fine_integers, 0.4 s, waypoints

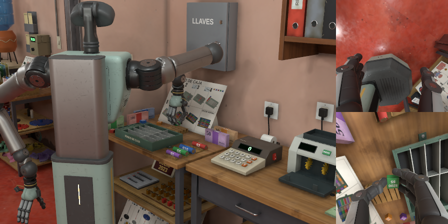R 511 -299 897, -2 1 -100, -62 78 2, 23, tips 0 -19 144, 23 9 144, 0 22 147, -23 20 147. L 134 371 508, 0 0 -100, 97 -25 0, 126, tips 0 76 145, 23 -74 147, 0 -74 147, -23 -74 147. Base. Camera -1549 -560 1518, 95 14 -26, 15 -99 0
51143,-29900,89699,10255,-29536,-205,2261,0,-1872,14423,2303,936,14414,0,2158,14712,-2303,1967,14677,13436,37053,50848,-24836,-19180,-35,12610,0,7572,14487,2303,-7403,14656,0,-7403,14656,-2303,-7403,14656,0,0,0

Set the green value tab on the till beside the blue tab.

54876,-18607,89666,742,-31328,-480,769,0,-840,14034,2303,1020,14401,0,914,14309,-2303,1021,14371,13400,37100,50821,-24844,-19188,-29,12610,0,7574,14486,2303,-7403,14656,0,-7403,14656,-2303,-7403,14656,6,5,1
